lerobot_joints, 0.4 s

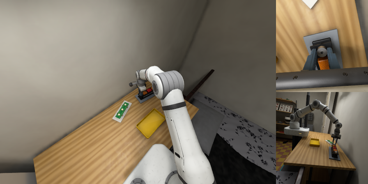R joints -61 54 74 0 53 82, 384 574 963, 0 -1 -100, 36 93 -1, 25. Torso joints 606. Base. Head 45 50. Camera -22 204 1633, 46 45 -76, 71 -71 0
{"j1.pos": -60.6, "j2.pos": 53.7, "j3.pos": 74.0, "j4.pos": -0.1, "j5.pos": 52.7, "j6.pos": 81.5, "grip.pos": 22, "t1.pos": 606.2, "forward.pos": 0.0, "left.pos": 0.0, "turn_left.pos": 0.0, "pan.pos": 44.9, "tilt.pos": 49.9}

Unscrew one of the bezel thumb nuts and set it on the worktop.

{"j1.pos": -60.5, "j2.pos": 53.9, "j3.pos": 73.6, "j4.pos": 0.0, "j5.pos": 53.0, "j6.pos": 29.6, "grip.pos": 18, "t1.pos": 606.2, "forward.pos": 0.2, "left.pos": 0.0, "turn_left.pos": 0.0, "pan.pos": 44.8, "tilt.pos": 49.9}
